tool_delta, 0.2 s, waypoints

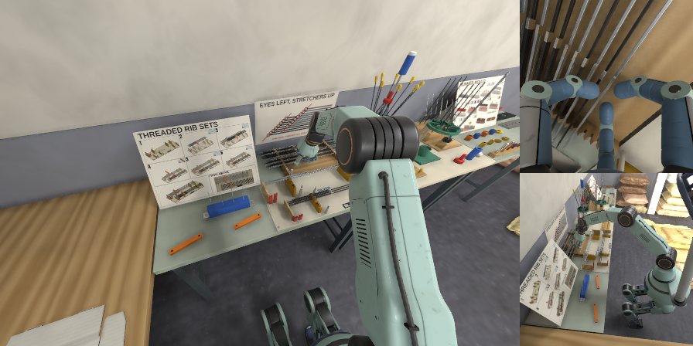R 202 561 650, -10 96 28, 31 30 -90, 20, tips 0 -18 133, 16 9 133, -15 9 133. Base. Head -18 45. Camera 586, 0 71 71, 100 0 0

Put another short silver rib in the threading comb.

R500502508501500500501t500500500i500500500m500500500 B500499501 E500500
